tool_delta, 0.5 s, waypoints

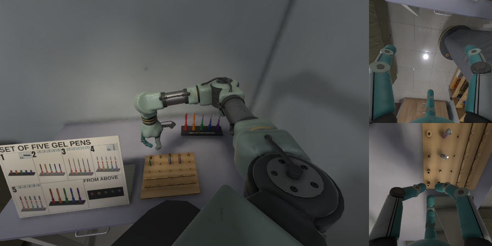R -138 539 441, 0 100 0, -39 0 -92, 22, tips 0 -19 146, 16 10 147, -16 9 146. L -426 299 -37, -1 100 0, 71 1 70, 142, tips 0 82 147, 71 -41 147, -71 -41 147. Base. Head -45 42. Camera 668, 0 67 74, 100 0 0

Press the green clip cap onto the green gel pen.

R483550527500500444499t500501500i500500500m500500500 L500499500
